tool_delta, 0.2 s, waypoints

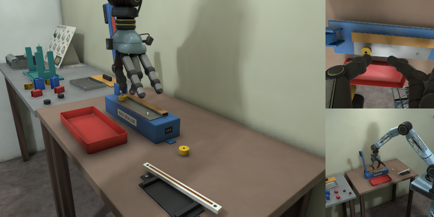R -111 228 789, -1 100 0, 63 0 -77, 33, tips 0 -29 176, 30 124 158, 0 27 178, -30 122 160. Camera 355, 0 36 93, 100 -1 0

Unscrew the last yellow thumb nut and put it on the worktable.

R502464509500500520499t500500500i500501498m500500500r500504496
